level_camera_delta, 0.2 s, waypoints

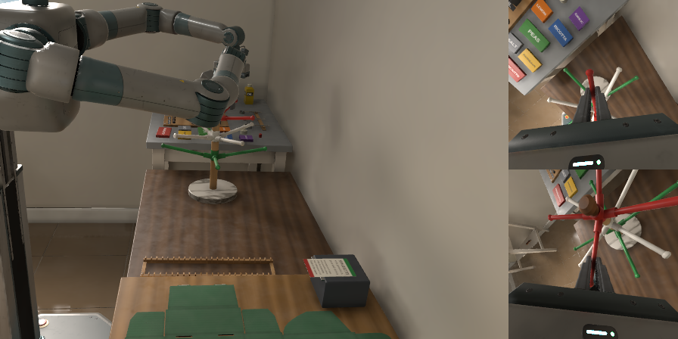R -143 475 1585, -37 86 34, 76 49 -43, 11. L -57 474 1790, 1 100 2, 92 0 -39, 11. Base. Camera 803, 3 38 93, 100 -8 0

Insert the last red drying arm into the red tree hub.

R507504517500500500489 L492503483499500501489 B500500500
